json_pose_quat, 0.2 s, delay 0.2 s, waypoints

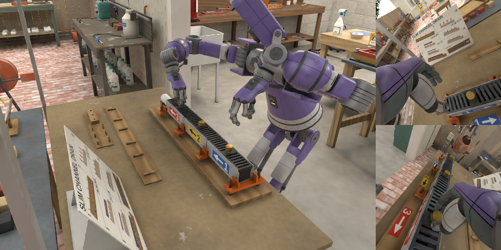R 449 -199 138, -1 0 -100, 18 98 0, 20, tips 14 29 124, 23 63 125, 6 64 125, -11 43 56. L 486 288 269, -1 0 -100, -100 -9 1, 48, tips 15 -14 125, 24 -77 125, 6 -77 126, -10 -40 66. Base. Camera 1104 971 728, -45 -76 -47, -86 51 0
{"right": {"position": [0.449, -0.199, 0.138], "rotation": [0.004, -0.090, -0.996, 0.002], "gripper": 0.020, "thumb": [0.014, 0.029, 0.124], "index": [0.023, 0.063, 0.125], "middle": [0.006, 0.064, 0.125], "ring": [-0.011, 0.043, 0.056]}, "left": {"position": [0.486, 0.288, 0.269], "rotation": [0.001, 0.739, -0.674, -0.003], "gripper": 0.048, "thumb": [0.015, -0.014, 0.125], "index": [0.024, -0.077, 0.125], "middle": [0.006, -0.077, 0.126], "ring": [-0.010, -0.040, 0.066]}, "base": [0.000, 0.000, 0.000]}

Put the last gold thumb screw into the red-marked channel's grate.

{"right": {"position": [0.450, -0.200, 0.136], "rotation": [0.004, -0.166, -0.986, 0.001], "gripper": 0.005, "thumb": [0.017, 0.046, 0.119], "index": [0.023, 0.055, 0.123], "middle": [0.006, 0.058, 0.122], "ring": [-0.011, 0.042, 0.056]}, "left": {"position": [0.494, 0.242, 0.199], "rotation": [-0.002, 0.893, -0.449, 0.000], "gripper": 0.033, "thumb": [0.015, -0.024, 0.124], "index": [0.024, -0.068, 0.125], "middle": [0.006, -0.068, 0.125], "ring": [-0.010, -0.040, 0.064]}, "base": [0.001, 0.000, 0.000]}
